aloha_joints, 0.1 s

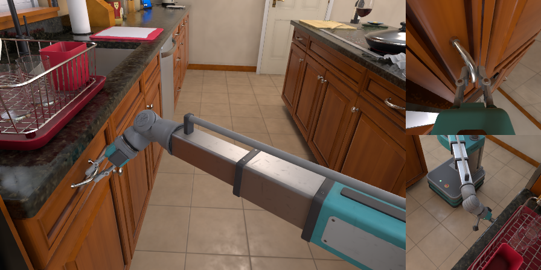R joints -53 126 160 49 -66 33, 450 755 791, -30 74 -60, 1 -63 -77, 15. Torso joints 408. Camera -107 468 1244, 87 1 -50, 3 -100 3
[-0.927, 0.126, 0.160, 0.847, -1.153, 0.582, 0.21, 0.408]

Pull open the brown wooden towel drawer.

[-0.922, 0.123, 0.158, 0.860, -1.155, 0.577, 0.00, 0.405]
